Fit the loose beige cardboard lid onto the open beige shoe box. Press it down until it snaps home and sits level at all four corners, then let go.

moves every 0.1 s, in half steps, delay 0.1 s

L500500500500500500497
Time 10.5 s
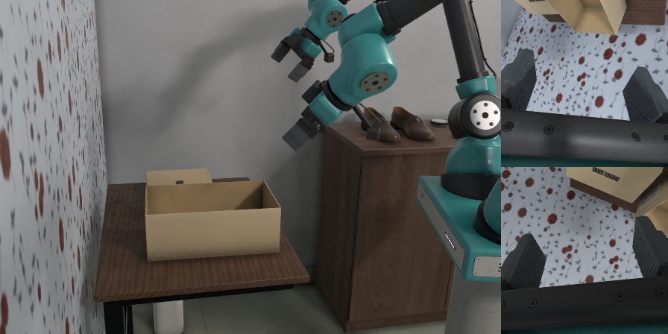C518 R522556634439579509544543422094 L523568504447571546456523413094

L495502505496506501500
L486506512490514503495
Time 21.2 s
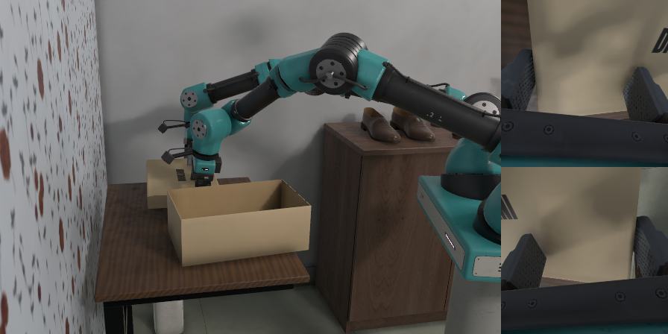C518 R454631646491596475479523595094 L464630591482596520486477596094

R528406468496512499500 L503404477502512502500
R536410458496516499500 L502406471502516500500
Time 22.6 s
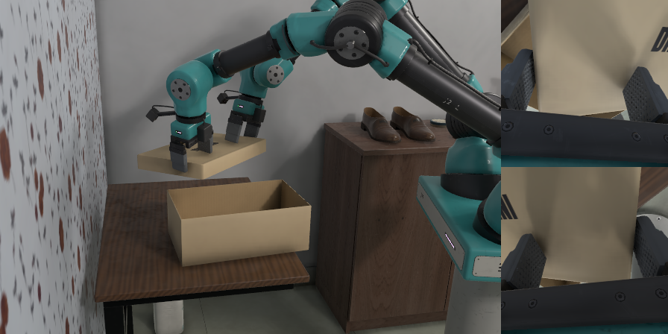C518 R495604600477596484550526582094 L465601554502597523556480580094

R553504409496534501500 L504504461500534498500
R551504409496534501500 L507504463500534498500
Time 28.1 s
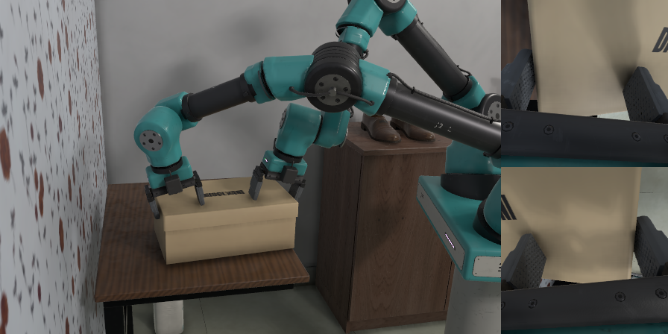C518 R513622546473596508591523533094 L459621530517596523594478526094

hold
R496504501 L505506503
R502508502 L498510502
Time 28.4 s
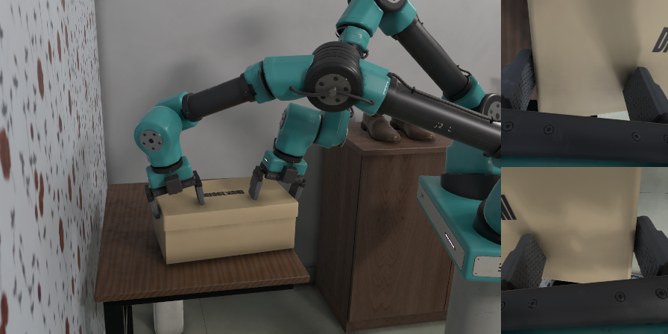C518 R513623546473596508591523533094 L459622530517596523594477526094

R513504504 L490504498
R528492510 L485492492
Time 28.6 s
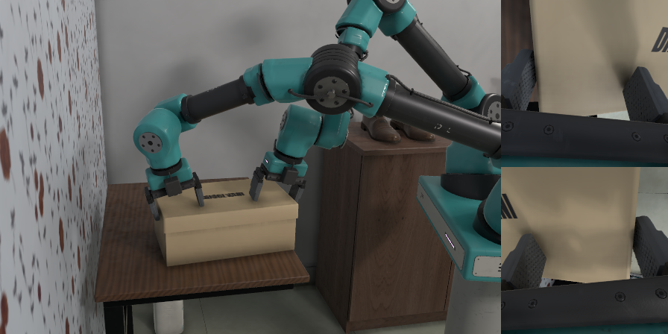C518 R514623547472596508591523533094 L458622530518596523594477525094

R536478513 L493478491
R539466514 L505466491
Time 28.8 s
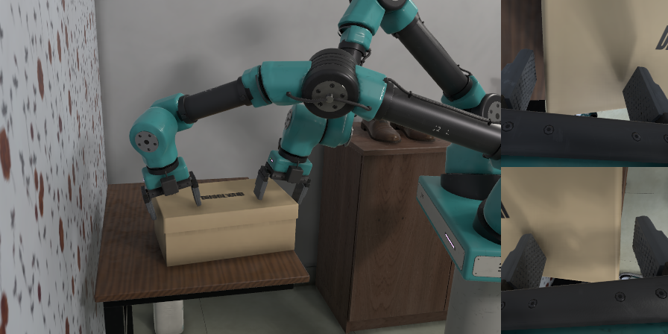C518 R518621548472596508591524534094 L457620529518596523594476525094

R547450519 L517450489
R558438524 L523438489
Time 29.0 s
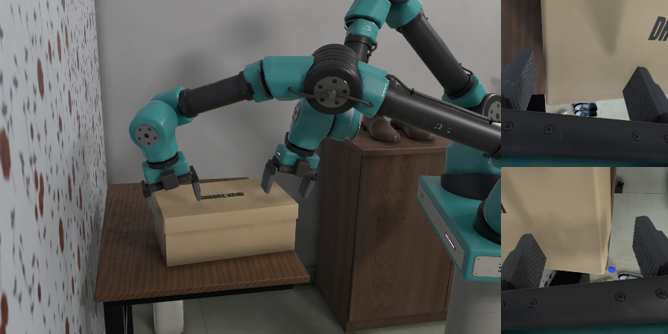C518 R523616550472596508591524534094 L459615528518596523594476525094

R560436523 L525434488
R556440522 L523440489
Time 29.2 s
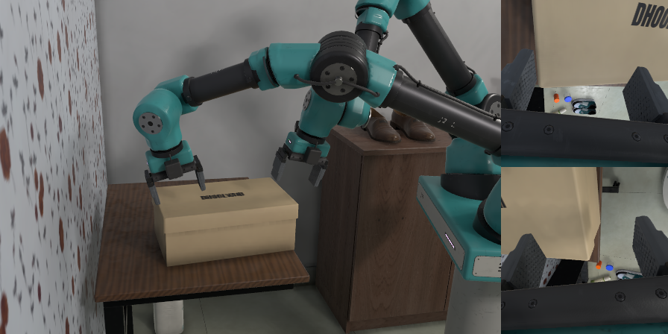C518 R529609553472596508591524533094 L461608527518596523594477525094

R543454518 L519452491
R528468512 L513468494
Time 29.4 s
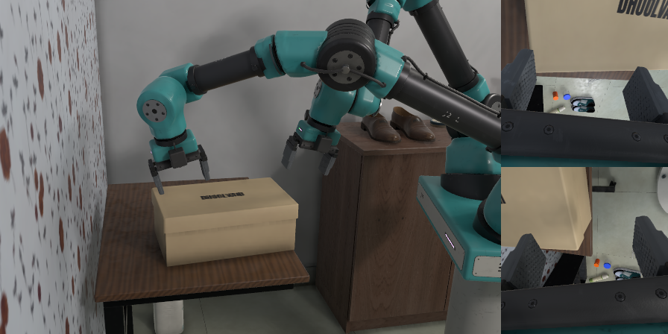C518 R534603555472596508591524534094 L463602526517596523594477525094

R513484506 L506486497
hold
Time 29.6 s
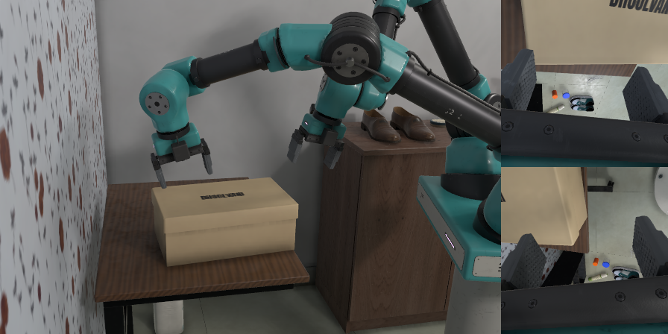C518 R536601555472596508591524534094 L464601525517596523594477525094

L500500500
hold
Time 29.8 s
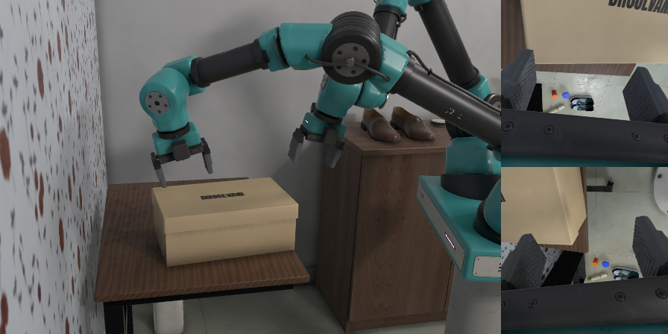C518 R536601555472596508591523533094 L464601525518596523594477525094

R500500500
hold
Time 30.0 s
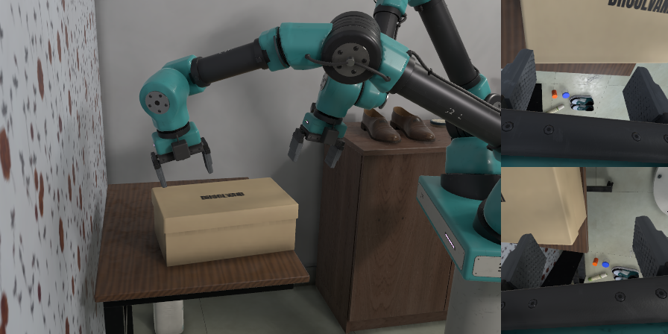C518 R536601555472596508591523533094 L464600525518596523594477525094

hold
hold
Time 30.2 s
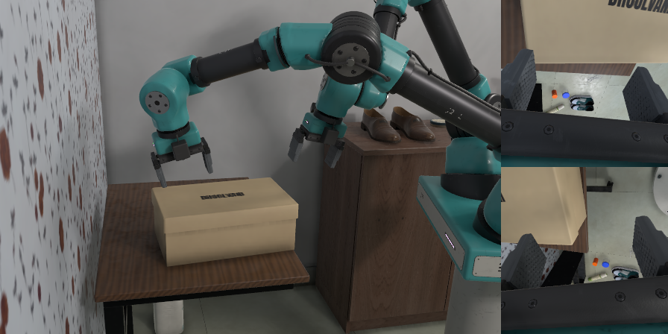C518 R536601555472596508591523533094 L464601525518596523594476525094

hold
hold
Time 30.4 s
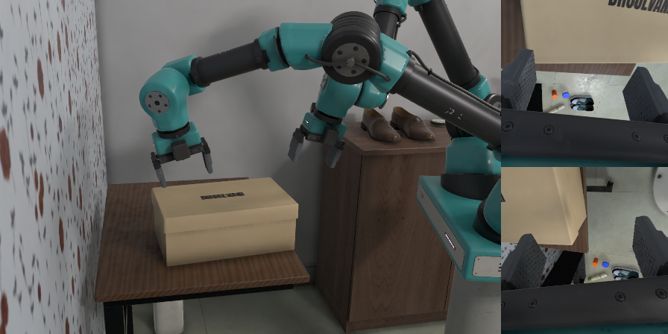C518 R536601555472596508591523533094 L464601525518596523594476525094

done
